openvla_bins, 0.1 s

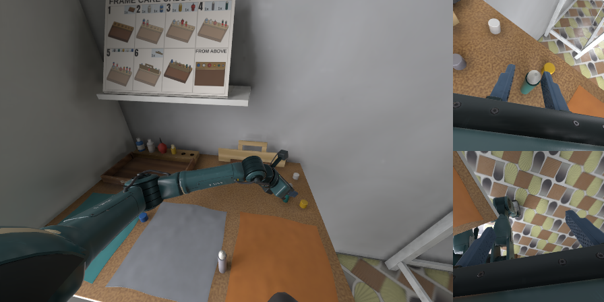R 404 235 174, -1 84 55, 95 18 -26, 110. L 226 136 546, 72 40 57, 33 52 -79, 42. Base. Head 18 33. Camera 472, 0 -84 -55

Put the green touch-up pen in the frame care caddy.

128 128 128 128 128 128 255 128 129 127 128 128 128 87 128 128 128 128 128
